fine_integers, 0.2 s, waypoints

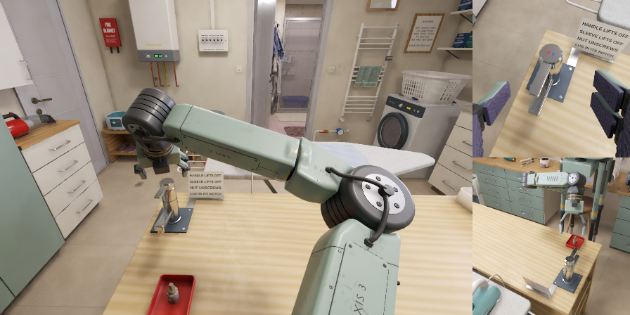R 743 202 251, 58 21 -78, 34 -94 0, 90. Camera 248 2 546, 89 2 -45, 2 -100 0
74269,20249,25073,-28177,-5010,-9835,9016

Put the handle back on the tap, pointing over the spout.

done
